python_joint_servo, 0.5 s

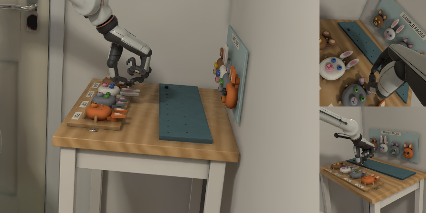R joints 23 -6 123 17 34 -48, 554 -135 65, 2 0 -100, 100 -5 2, 0, tips 24 51 155, 26 80 157, 9 63 97, -14 58 87, -31 57 78. Torso joints 318. Base. Camera -7 -1598 460, 40 87 -28, 92 -39 8
arm.servo_j([0.401, -0.109, 2.143, 0.294, 0.602, -0.832])
arm.gripper.move(0.000)
arm.move_thumb(0.024, 0.051, 0.155)
arm.move_index(0.026, 0.080, 0.157)
arm.move_middle(0.009, 0.063, 0.097)
arm.move_ring(-0.014, 0.058, 0.087)
arm.move_little(-0.031, 0.057, 0.078)
torso.move(0.318)
base.move(0.000, 0.000, 0.000)

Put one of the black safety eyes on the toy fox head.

arm.servo_j([0.720, -0.187, 2.219, 0.430, 0.781, -1.270])
arm.move_thumb(0.024, 0.054, 0.154)
arm.move_index(0.026, 0.078, 0.156)
arm.move_little(-0.030, 0.057, 0.078)
